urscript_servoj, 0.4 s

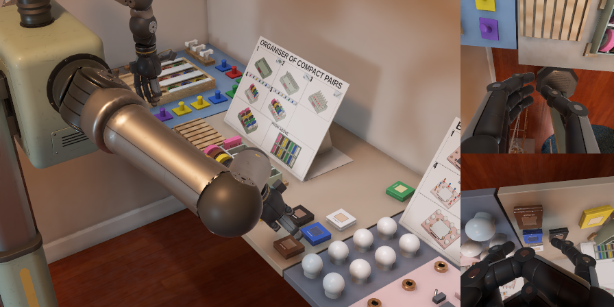R joints 55 80 -87 131 -35 -42 27, 453 -308 79, 53 7 -84, -3 100 6, 60, tips 0 -47 142, 23 -44 48, 0 31 147, -23 -45 45. L joints 116 59 -125 129 -72 2 -113, 405 291 167, 0 0 -100, 1 -100 0, 10, tips 0 15 145, 23 -13 147, 0 -13 147, -23 -13 146. Torso joints 776. Base. Camera -232 -1212 1020, 43 72 -55, 85 -53 -3
servoj([0.9602, 1.3995, -1.5220, 2.2916, -0.6047, -0.7251, 0.4635]) # right
rq_move(133) # right
set_thumb([0.000, -0.047, 0.142]) # right
set_index([0.023, -0.044, 0.048]) # right
set_middle([0.000, 0.031, 0.147]) # right
set_ring([-0.023, -0.045, 0.045]) # right
servoj([2.0275, 1.0288, -2.1861, 2.2492, -1.2584, 0.0426, -1.9789]) # left
rq_move(235) # left
set_thumb([0.000, 0.015, 0.145]) # left
set_index([0.023, -0.013, 0.147]) # left
set_middle([0.000, -0.013, 0.147]) # left
set_ring([-0.023, -0.013, 0.146]) # left
set_torso([0.776])
set_base([0.000, 0.000, 0.0000])

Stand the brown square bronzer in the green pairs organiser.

servoj([0.8636, 1.3919, -1.5760, 2.2596, -0.4065, -0.7606, 0.3271]) # right
rq_move(132) # right
set_index([0.023, -0.043, 0.048]) # right
set_ring([-0.023, -0.044, 0.044]) # right
set_thumb([0.000, 0.014, 0.145]) # left
set_ring([-0.023, -0.012, 0.146]) # left
set_base([0.000, 0.000, 0.0001])
